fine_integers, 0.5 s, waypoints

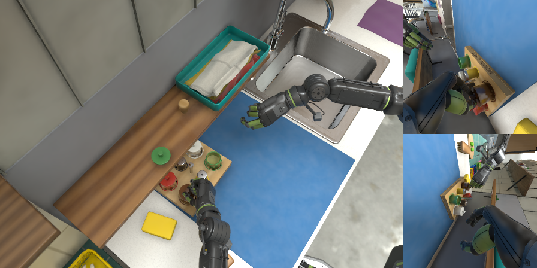R 632 -244 175, 75 3 -66, -4 100 0, 43, tips 15 18 125, 24 75 125, 6 76 125, -10 40 66, -21 39 60. L 649 63 86, 79 14 -60, -9 99 12, 2, tips 16 -35 125, 16 -58 126, 7 -45 63, -10 -43 56, -22 -42 51. Base. Camera 427 283 1038, 29 -38 -88, -79 -61 0
63185,-24394,17538,-441,22892,215,4255,1497,1791,12477,2365,7527,12538,622,7567,12532,-978,4047,6570,-2107,3941,5954,64930,6265,8556,-320,22225,1810,151,1578,-3506,12453,1567,-5849,12554,676,-4466,6283,-989,-4250,5620,-2202,-4194,5112,0,0,0

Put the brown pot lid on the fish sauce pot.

63223,-24369,17512,-444,22897,215,4276,1499,1815,12477,2367,7514,12538,626,7606,12537,-983,4041,6509,-2084,3943,5970,64940,6282,8414,-308,22235,1822,1061,1562,-2802,12483,1466,-6583,12548,674,-4417,6529,-994,-4208,5716,-2135,-4099,5213,7,-20,-2
